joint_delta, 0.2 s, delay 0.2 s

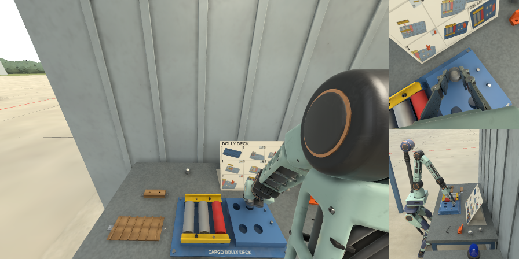R joints 14 8 -5 140 18 3 -17, 447 -137 101, 48 -15 -87, -31 -95 0, 32. Torso joints 302. Base. Camera 13 134 664, 91 0 -41, 0 -100 0

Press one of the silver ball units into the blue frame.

R510501508502502496498468 B500500500
